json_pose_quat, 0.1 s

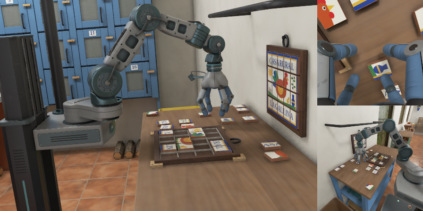R 593 4 879, -1 0 -100, 94 34 -1, 70, tips 0 -45 158, 45 0 157, 0 44 158, -44 0 158. Base. Camera 354 -1337 1224, 1 97 -22, 100 -3 -8
{"arm": {"position": [0.593, 0.004, 0.879], "rotation": [0.002, -0.576, -0.818, 0.003], "gripper": 0.070, "thumb": [0.000, -0.045, 0.158], "index": [0.045, 0.000, 0.157], "middle": [0.000, 0.044, 0.158], "ring": [-0.044, 0.000, 0.158]}, "base": [0.000, 0.000, 0.000]}

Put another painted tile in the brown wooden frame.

{"arm": {"position": [0.625, 0.061, 0.878], "rotation": [0.000, -0.506, -0.863, -0.001], "index": [0.045, 0.000, 0.158], "middle": [0.000, 0.045, 0.158]}}
